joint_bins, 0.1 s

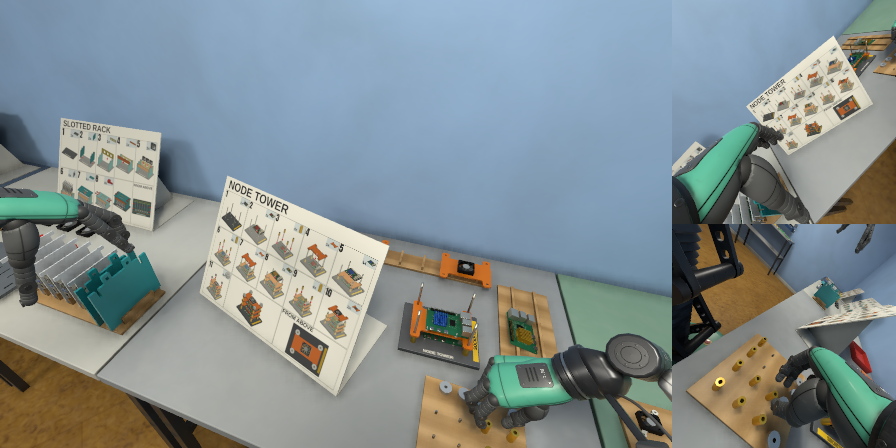R joints 1 54 -16 109 87 -68 -68, 351 -223 60, 2 5 -100, 11 99 6, 23, tips 15 28 125, 24 66 126, 6 66 125, -10 40 66, -21 39 60. L joints 54 109 -50 122 110 -50 -14, 383 372 313, 0 0 -100, -88 48 0, 96, tips 15 12 123, 21 -106 124, 4 -106 125, -13 -107 122, -28 -104 102. Torso joints 339. Base. Head 5 34. Camera 106 8 611, 80 7 -59, 9 -100 0

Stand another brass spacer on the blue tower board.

130 126 126 124 128 127 125 63 128 128 128 128 128 128 128 128 128 128 128 128 128 128 128 128 128 128 128 128 128 128 255 128 128 128 128 128 128 128 128 128 128 128 128 128 128 128 128 128 128 128 128 128
